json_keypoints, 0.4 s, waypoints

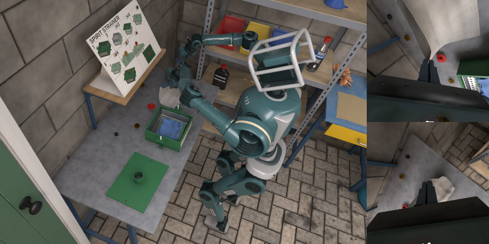R 645 -312 171, 46 6 -89, -48 -82 -31, 2. L 619 -85 148, 55 6 -83, -70 58 -42, 2. Base. Camera 40 942 1228, 25 -60 -76, -88 -47 9
{"right": {"points": [589.6, -319.0, 276.9, 650.2, -303.4, 174.0, 639.7, -321.1, 167.4]}, "left": {"points": [552.7, -92.9, 248.5, 610.8, -79.1, 143.7, 626.3, -91.9, 153.0]}, "base": [0.0, 0.0, 0.000]}

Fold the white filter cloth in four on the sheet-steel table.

{"right": {"points": [566.0, -309.4, 309.2, 624.7, -294.1, 205.2, 614.3, -310.4, 198.9]}, "left": {"points": [541.5, -81.8, 268.9, 596.6, -67.2, 162.5, 614.1, -82.4, 172.5]}}
